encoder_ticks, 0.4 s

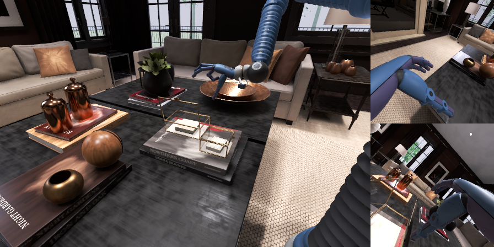R joints 19 105 -56 137 -21 -84 132, 481 -652 750, 54 -45 -72, 53 -48 70, 116, tips 15 -27 139, 24 111 142, 6 111 142, -9 32 70. L joints 27 15 -14 119 34 -74 65, 715 67 748, 12 -80 -58, -96 -25 14, 116, tips 15 27 139, 23 -111 142, 6 -111 142, -11 -111 137. Torso joints 222. Camera 804 132 1020, -24 -84 -48, -96 28 0
2263,3241,1412,3607,1813,1094,3555,116,15,-27,139,24,111,142,6,111,142,-9,32,70,2357,2224,1889,3397,2434,1209,2788,116,15,27,139,23,-111,142,6,-111,142,-11,-111,137,222

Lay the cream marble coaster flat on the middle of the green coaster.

2262,3240,1408,3608,1803,1084,3558,116,15,-27,139,24,110,142,6,111,142,-9,32,70,2357,2224,1889,3397,2434,1209,2788,116,15,27,139,23,-111,142,6,-111,142,-11,-111,137,222
